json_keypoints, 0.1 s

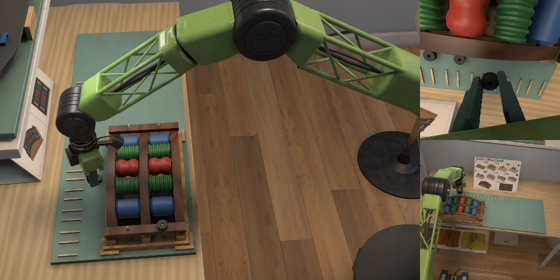R 1047 196 884, 0 0 -100, -57 82 0, 26. Base. Camera 646 1050 2001, 8 -68 -73, -99 -13 1
{"arm": {"points": [1046.9, 196.4, 1003.9, 1059.6, 177.8, 883.9, 1033.6, 215.2, 883.9]}, "base": [0.0, 0.0, 0.000]}

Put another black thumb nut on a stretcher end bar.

{"arm": {"points": [1041.4, 203.0, 1033.9, 1055.3, 192.4, 913.9, 1026.9, 213.6, 913.9]}}
